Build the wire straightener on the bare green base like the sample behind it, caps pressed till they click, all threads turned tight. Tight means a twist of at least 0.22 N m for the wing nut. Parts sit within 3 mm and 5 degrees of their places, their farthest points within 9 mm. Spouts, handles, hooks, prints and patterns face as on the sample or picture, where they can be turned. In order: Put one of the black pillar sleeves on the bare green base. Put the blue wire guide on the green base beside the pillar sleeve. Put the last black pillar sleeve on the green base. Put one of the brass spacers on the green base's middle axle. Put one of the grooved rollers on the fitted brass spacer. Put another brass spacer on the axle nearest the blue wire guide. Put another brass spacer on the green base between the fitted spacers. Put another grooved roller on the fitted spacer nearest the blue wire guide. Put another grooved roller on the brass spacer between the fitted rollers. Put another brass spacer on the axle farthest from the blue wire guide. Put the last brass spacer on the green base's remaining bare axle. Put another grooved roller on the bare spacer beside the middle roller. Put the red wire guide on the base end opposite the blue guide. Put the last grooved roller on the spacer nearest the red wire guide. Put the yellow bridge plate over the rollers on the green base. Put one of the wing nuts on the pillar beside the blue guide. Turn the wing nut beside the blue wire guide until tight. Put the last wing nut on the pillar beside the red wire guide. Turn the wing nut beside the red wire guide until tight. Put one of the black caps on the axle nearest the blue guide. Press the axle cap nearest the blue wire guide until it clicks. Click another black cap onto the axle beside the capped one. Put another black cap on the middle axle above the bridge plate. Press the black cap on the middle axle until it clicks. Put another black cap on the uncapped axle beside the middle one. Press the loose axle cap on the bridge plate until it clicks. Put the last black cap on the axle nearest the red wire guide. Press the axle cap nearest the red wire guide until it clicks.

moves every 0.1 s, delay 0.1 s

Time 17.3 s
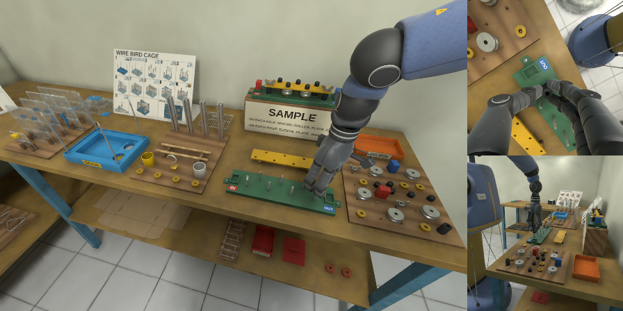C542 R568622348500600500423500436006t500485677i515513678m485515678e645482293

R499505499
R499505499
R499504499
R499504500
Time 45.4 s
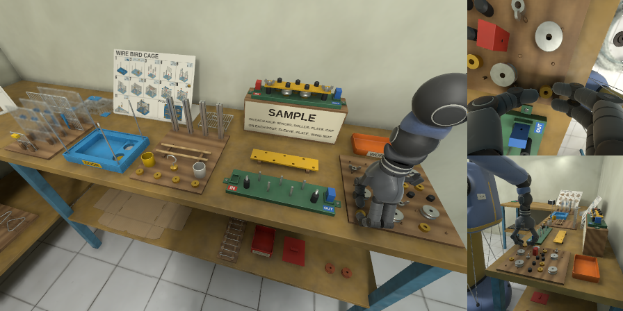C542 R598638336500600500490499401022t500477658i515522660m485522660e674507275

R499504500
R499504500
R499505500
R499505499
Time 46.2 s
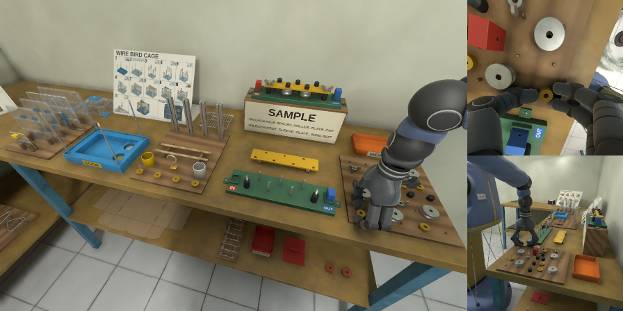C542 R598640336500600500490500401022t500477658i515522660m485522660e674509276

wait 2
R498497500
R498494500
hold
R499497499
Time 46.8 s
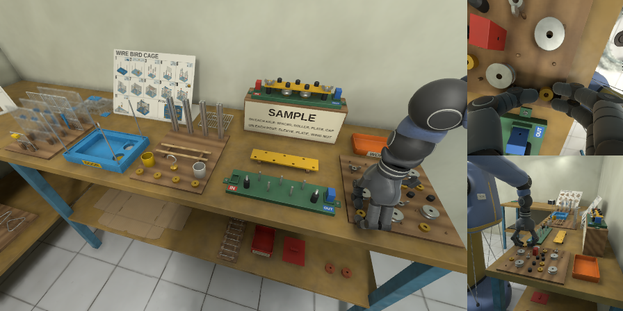C542 R597639336500600500490500401022t500477658i515522660m485522660e674508275

hold
hold
Rt500504500i500496500m500495500
Rt500505500i500495500
Ri500495500m500495500
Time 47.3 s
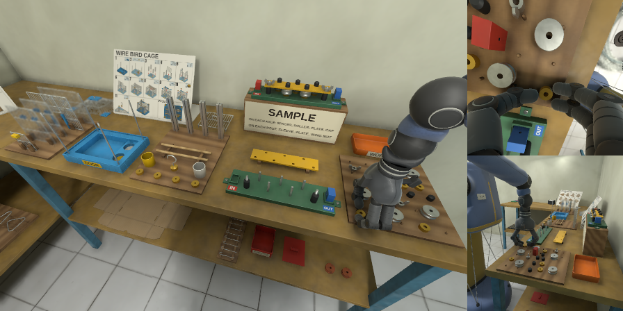C542 R598639336500600500490500401018t500479658i515520660m485519660e674508275

Rt500503500i500495500m500495500
Rt500503500i500495500m500495500
Rt500498500i500495500m500500499
Rt500501498i500498498m500498498
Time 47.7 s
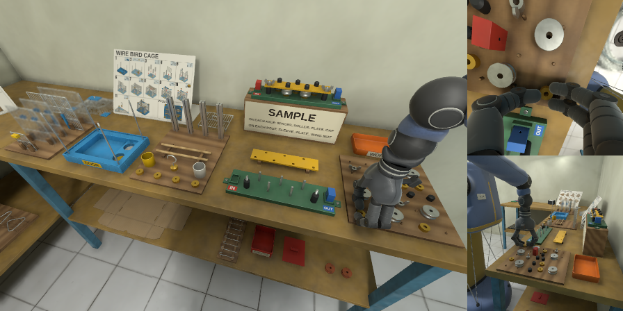C542 R598639336500600500490500401011t500482659i515516661m485515661e674508275

Rt500504497i500497497m500496497
R499497499t500505497
R499488499t500505498
R498477500i500497499m500495498
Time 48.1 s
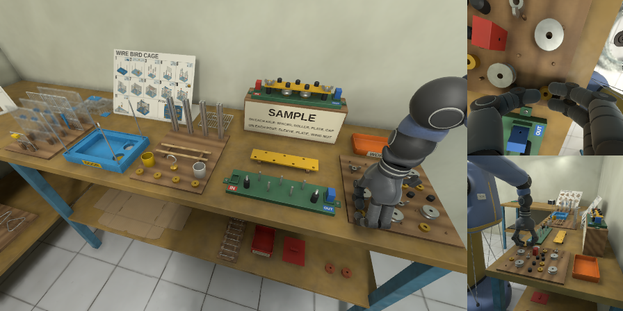C542 R598637336500600500490500401011t500482658i515515660m485515660e674508274

R493465503501501500500t500505498e496481491
R486457506500502500500i500496498e490475495
R473457512500503500500t500506498i500495498e481475509
R461464519499504500500t500506497i500494497m500495498e474478523
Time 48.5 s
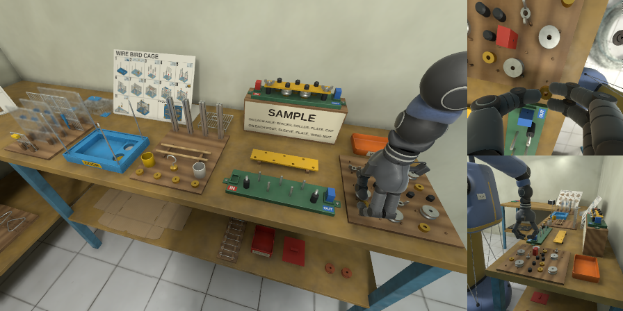C542 R594623338500600500487500401011t500482658i515515660m485514660e669497274

R451477525499505500500t500507496m500494497e467484537
R447489527500505500500e464491543
R445496527500504500500e462496545
R445499526500504500500e461499545
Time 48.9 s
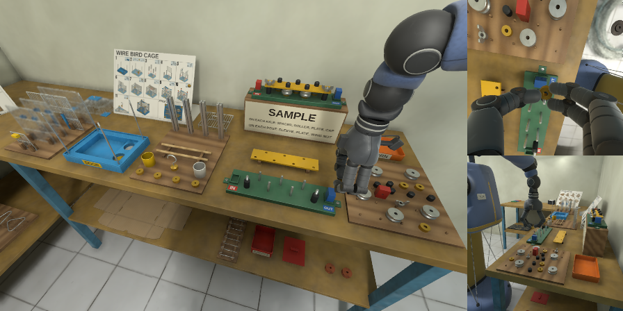C542 R574615349500600500481500402010t500482659i515515660m485514660e653491292

R445501526501504500500e460501543
R447502526501504500500e461504540
R453507522500504501500e466509535
R463513518500503501500e473512529
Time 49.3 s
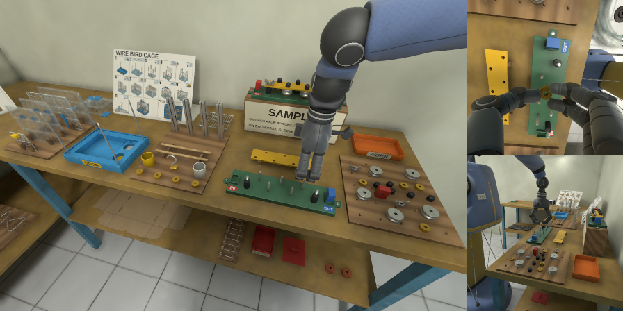C542 R551616360501600500475500403010t500482658i515515660m485514660e635492309

R479516510501502501500e487513518
R493516503
R500510499
R500505498
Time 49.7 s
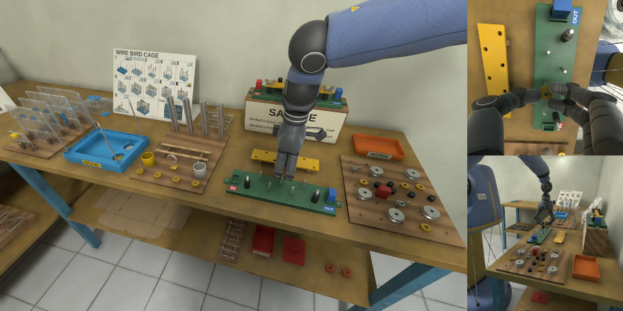C542 R544623364500600500472500404010t500482658i515515660m485514660e632496314

hold
hold
hold
hold
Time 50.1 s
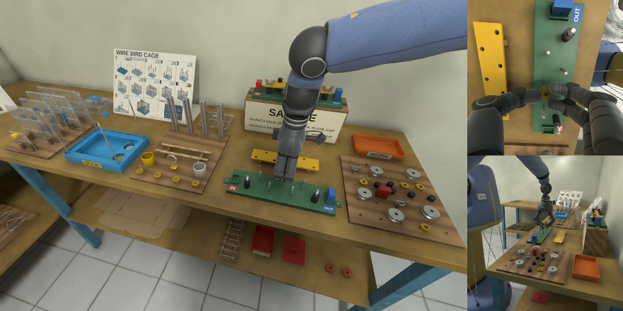C542 R544624364500600500472500404010t500482658i515515660m485514660e632496315

hold
R499501500
R499503500
R499504499
R499504499
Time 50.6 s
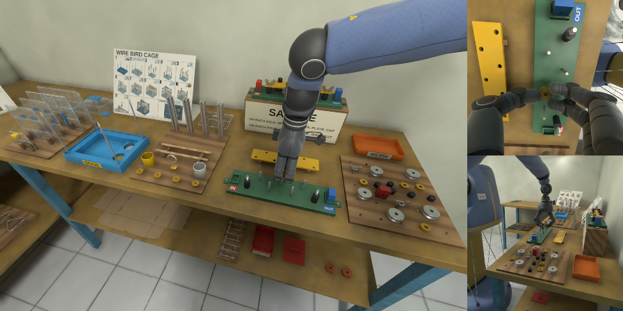C542 R544626364500600500472500404010t500482658i515515660m485514660e632497315

R499504499
R498504499
R498504499
R499504500
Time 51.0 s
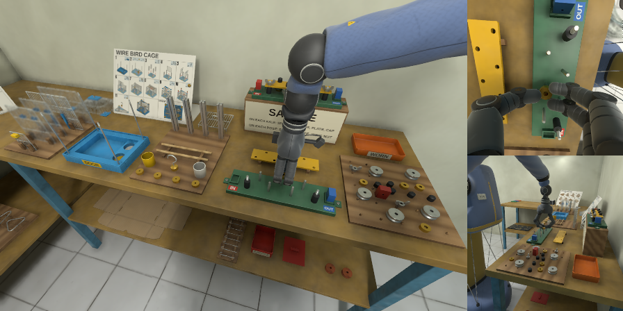C542 R544628364500600500472500404010t500482658i515515660m485514660e632499316

R499504500
R499505500
R499505500
R499505500
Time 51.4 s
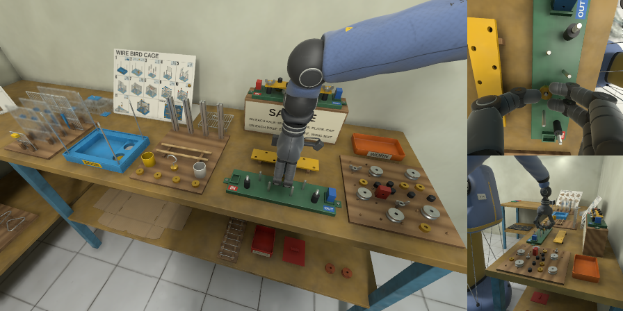C542 R544630364500600500472500404010t500482658i515515660m485515660e632501317

R499504500
R499504500
R499504500
R499505500
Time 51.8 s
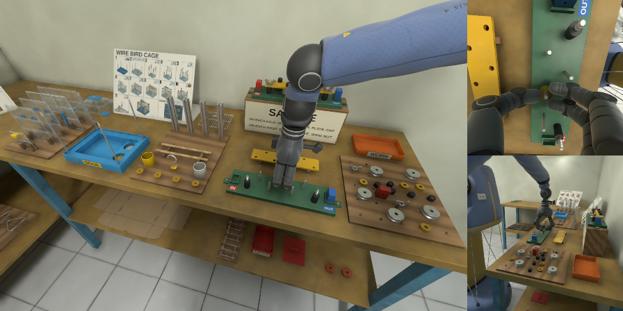C542 R544632364500600500472500404010t500482658i515516660m485515660e632502318

R499505500
R499504500
R499504500
R499505499
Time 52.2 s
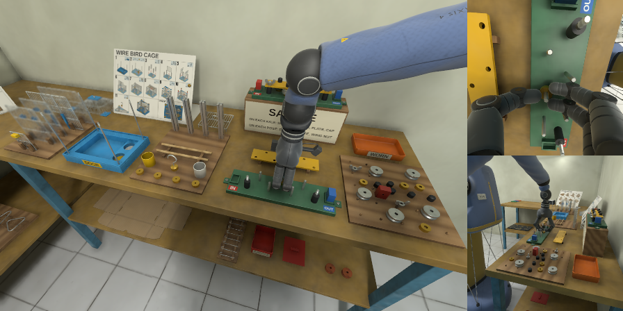C542 R544635364500600500472500404010t500482658i515516660m485515660e632504319

R499505499e499503502
R499505500
R499504500
R499504499
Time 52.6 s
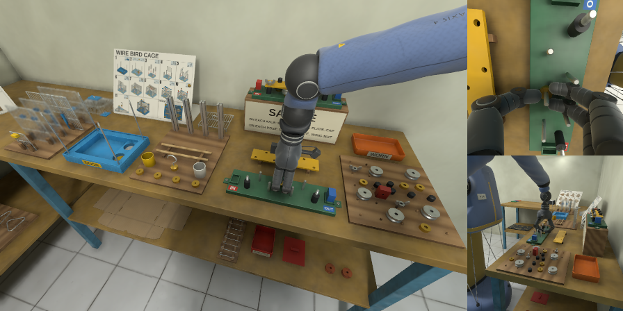C542 R544637364500600500472500404010t500482658i515516660m485515660e632505320

hold
R499502499
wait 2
Rt500505498i500494497m500495498
R499500499t500502499i500498499m500498499
Rt500499500i500501500m500501500
R499498499t500498500i500502500m500502500
R499489499t500496500i500504500m500504500
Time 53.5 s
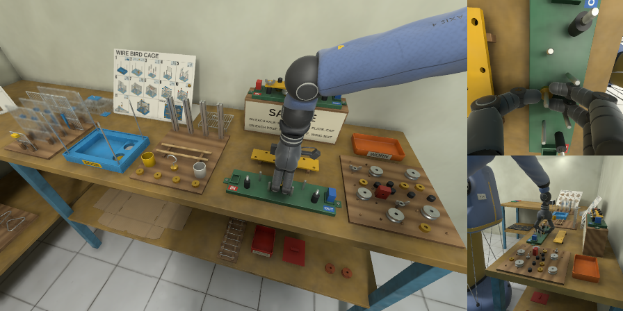C542 R544637364500600500472500404011t500482657i515516660m485515660e632505320

R500478500t500493501i500507500m500508500
R506467500t500487501i500513500m500514500
R515464502t500490501e511479480
R532474505t500493501e520485476
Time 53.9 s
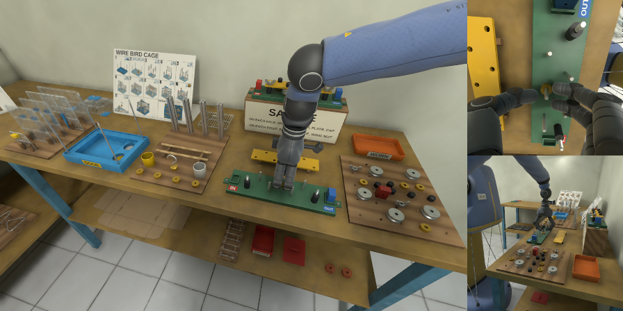C542 R547626364500600500472500404035t500470658i515528660m485528660e634498314

R549490508e530497474
R557499509t500499500e534504474
R558500509
R557498509
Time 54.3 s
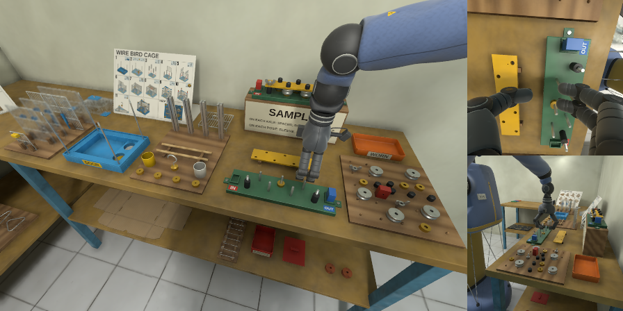C542 R570624368499600500472500404041t500468658i515530660m485531660e648497302

R557498508
R557498508e524503476
R557498509e521502477
R557498509e519504479
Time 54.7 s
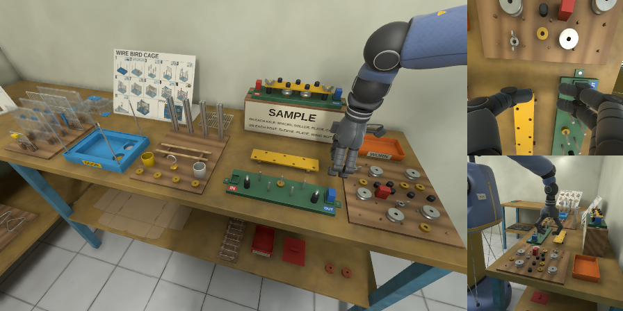C542 R592623371499600500472499404041t500468658i515530660m485531660e658499291

R557500509e518506480
R557499509e516506482
R555500508e514506485
R545506506
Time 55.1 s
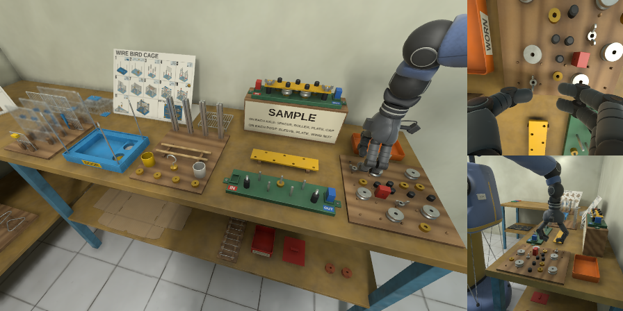C542 R620624375499600499472499404041t500468658i515530660m485531660e666501283

R531513505
R515517503
R503516501
R498509499
